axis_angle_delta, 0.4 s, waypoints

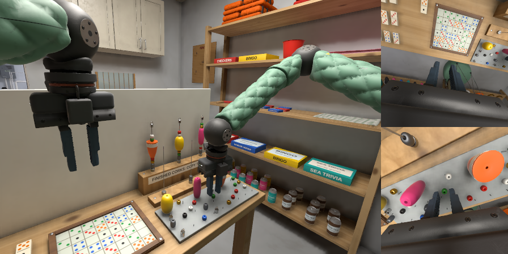R 598 39 40, 0 0 -100, -12 -99 0, 23. L 568 410 257, 0 0 -100, 5 -100 0, 24. Camera 215 438 401, 77 -58 -25, -60 -80 3

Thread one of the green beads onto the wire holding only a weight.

right position: 0.0 0.0 -1.6; rotation: 0.76 -0.65 0.02 0.1
left position: 0.0 0.0 0.0; rotation: 0.81 -0.05 -0.59 0.1
